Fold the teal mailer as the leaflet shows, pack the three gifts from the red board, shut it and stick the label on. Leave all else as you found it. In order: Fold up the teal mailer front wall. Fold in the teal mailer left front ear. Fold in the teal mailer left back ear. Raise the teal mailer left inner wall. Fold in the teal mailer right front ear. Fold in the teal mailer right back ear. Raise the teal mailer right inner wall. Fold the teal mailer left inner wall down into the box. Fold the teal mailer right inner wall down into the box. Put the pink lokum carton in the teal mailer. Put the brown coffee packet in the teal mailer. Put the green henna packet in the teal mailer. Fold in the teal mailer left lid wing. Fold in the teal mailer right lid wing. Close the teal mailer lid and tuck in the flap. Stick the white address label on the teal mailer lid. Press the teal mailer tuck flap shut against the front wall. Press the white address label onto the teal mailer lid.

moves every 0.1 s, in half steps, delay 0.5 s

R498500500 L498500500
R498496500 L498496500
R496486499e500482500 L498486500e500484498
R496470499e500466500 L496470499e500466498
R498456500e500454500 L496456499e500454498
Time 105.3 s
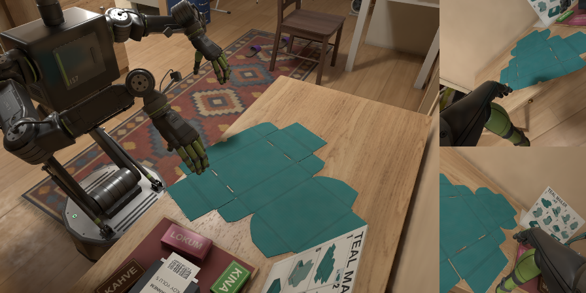C542 R474649410499600500582501443096t515488623i521606624m504606625r487607622l472604602e385625400 L487646509500600501418499558096t515512623i521394624m504394625r487393622l472396602e471632591

R498450500e502448500 L498450501e503452497
R498446500e504448501 L498446500e506452493
R496458499e502458500 L496458499e503460495
R496462501e500458500 L496462499e501460496
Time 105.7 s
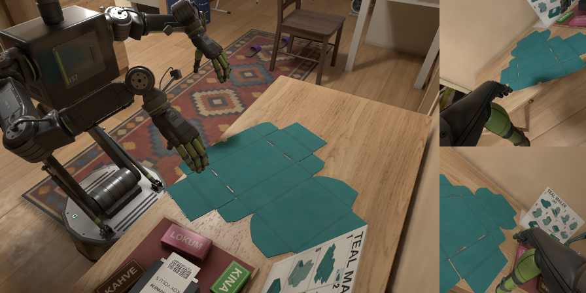C542 R474647410499600500582501443096t515488623i521606624m504606625r487607622l472604602e385624400 L487644509499600501418499558096t515512623i521394624m504394625r487393622l472396602e471631591

R496458499e500454500 L498458500e500456498
R498456500e502452500 L498456500e500454498
R498458500e502454500 L496456501e500454498
R498464501e500458500 L496462501e500456502
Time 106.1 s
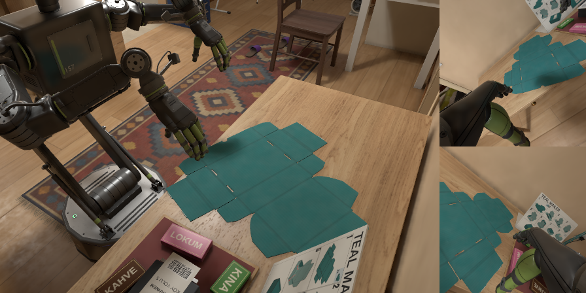C542 R474635409499600500582501443096t515488623i521606624m504606625r487607622l472604602e385613400 L487633509500600501418499558096t515512623i521394624m504394625r487393622l472396602e471621591

R496476499e498466500 L498476500e497464503
L498492500
R496500499
hold
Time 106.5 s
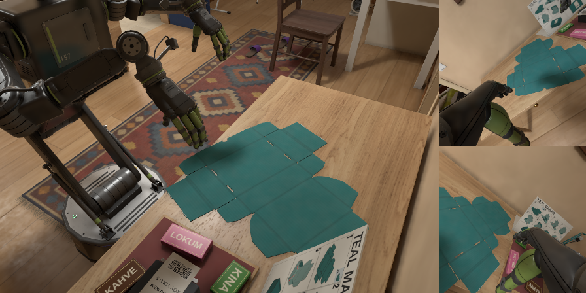C542 R474626410499600500582501443096t515488623i521606624m504606625r487607622l472604602e385604400 L487623509500600501418499558096t515512623i521394624m504394625r487393622l472396602e471612590

hold
hold
hold
R498500500 B503505497
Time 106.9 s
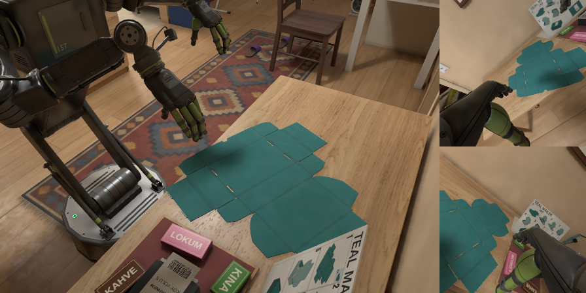C542 R474622409499600500582501443096t515488623i521606624m504606625r487607622l472604602e385597400 L487619509500600501418499558096t515512623i521394624m504394625r487393622l472396602e470605591

B509512492
B516521486
B521528482
B527536477
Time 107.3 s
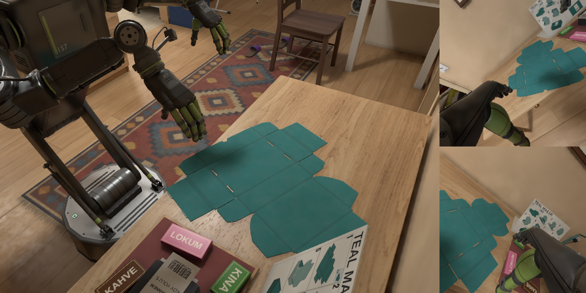C542 R474622410499600500582501443096t515488623i521606624m504606625r487607622l472604602e385597400 L487619509500600501418499558096t515512623i521394624m504394625r487393622l472396602e471605591

B532541473
B535546470
B538549468
B540552466
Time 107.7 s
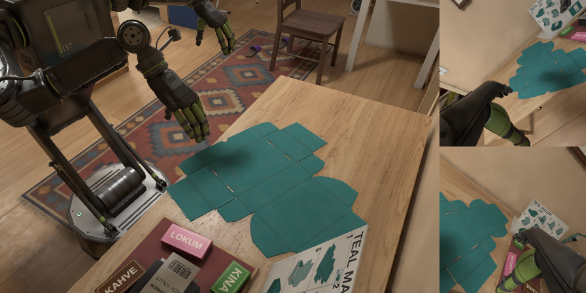C542 R477622408500600501580501440096t515488623i521606624m504606625r487607622l472604602e388597401 L493618507500600501420499560096t515512623i521394624m504394625r487393622l472396602e478605590

B542554464
B542554464
B542554465
B539550466
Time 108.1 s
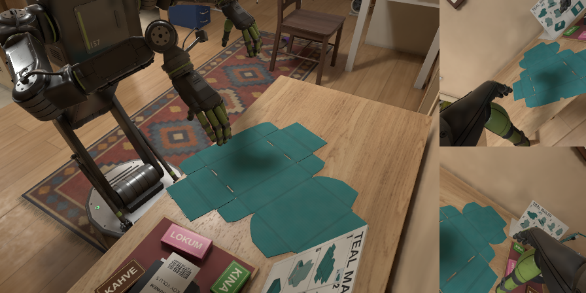C542 R491622406499600500575501434096t515488623i521606624m504606625r487607622l472604602e400597406 L515619503500600501425499566096t515512623i521394624m504394625r487393622l472396602e504605587

B537547468
B533543471
B529539476
B524532480
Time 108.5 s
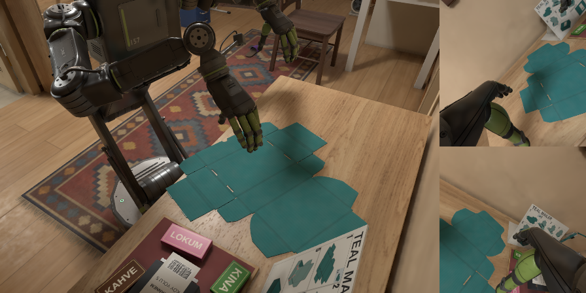C542 R509623400499600501568501426096t515488623i521606624m504606625r487607622l472604602e414597409 L543620494499600501433499574096t515512623i521394624m504394625r487393622l472396602e539605580

B518524484
B512516489
B506508494
hold
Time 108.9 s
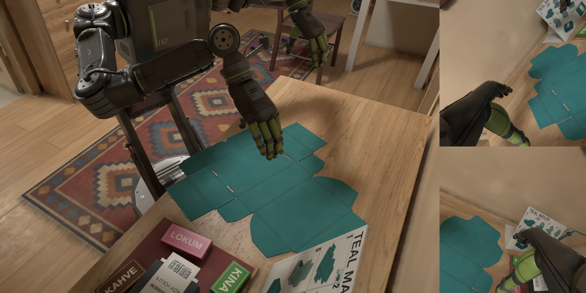C542 R521622395499600500560501420096t515488623i521606624m504606625r487607622l472604602e428597412 L563619486500600501440499580096t515512623i521394624m504394625r487393622l472396602e569604573

hold
hold
hold
R500504502 L501504502500500500500
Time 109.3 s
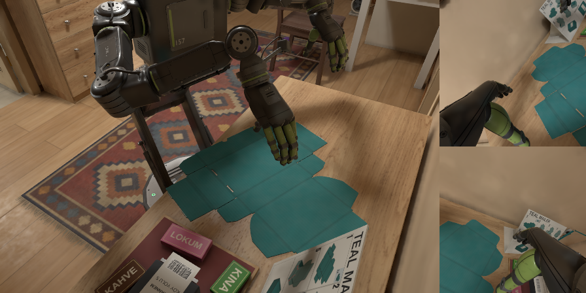C542 R527622391499600501557501418096t515488623i521606624m504606625r487607622l472604602e436597413 L573619480500600501443499582096t515512623i521394624m504394625r487393622l472396602e585604566

R498502501 Lm500502500
Li498500500m500519499r500511501l500502501
Li496500500m500544485r500542494l502524507
Li495500500m501555462r502564467l506554496
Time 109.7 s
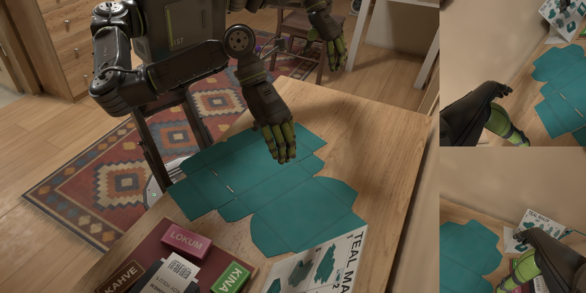C542 R526622392499600500557501418096t515488623i521606624m504606625r487607622l472604602e437597413 L572619481500600501443499582096t515512623i521394624m504394625r487393622l472396602e586604566

L496500501m502542456r503552448l507561468
Li498500500m502518468r502524456l504538454
Lm501504487l502512463
Lm501501494r500500495l500500483
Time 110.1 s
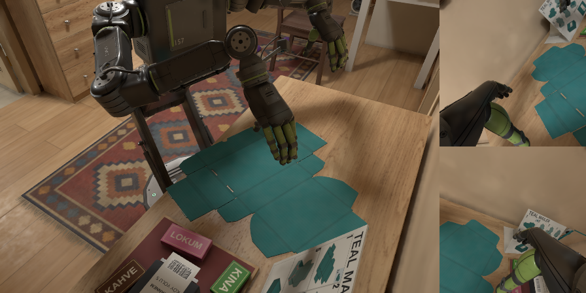C542 R526622392499600501557501418096t515488623i521606624m504606625r487607622l472604602e437597413 L573619481500600501443499582096t515512623i520394624m504406625r487400622l472398603e586604566

Lm500500496r500499495l501500494
Lr500499496
R498502508502498499500
R501506513505496497500
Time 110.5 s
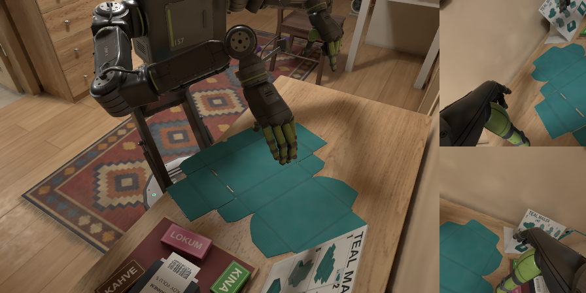C542 R526622392499600501557501418096t515488623i521606624m504606625r487607622l472604602e437597413 L573619481500600501443499582071t515512623i516396624m506456580r490461572l478462570e586604566

R506510518508494494500
R508512525512492493500e512504503
R510514532517490490500e510504502
R515514537522488487500e512506503
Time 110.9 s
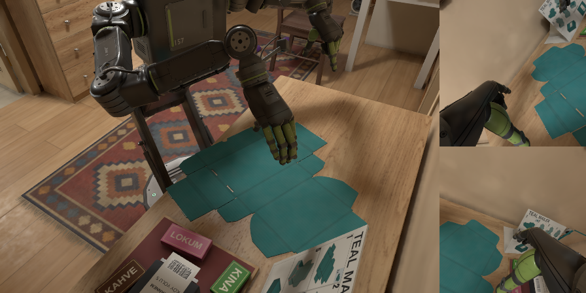C542 R526622392499600501557501418096t515488623i521606624m504606625r487607622l472604602e437597413 L573619481500600501443499582072t515512623i516395624m506456575r490460567l479461560e586604566

R518514544524488486500e509512504
R518514552527488484500e507514504
R518508558532486481500e503514503
R519504563537486478500e501514502
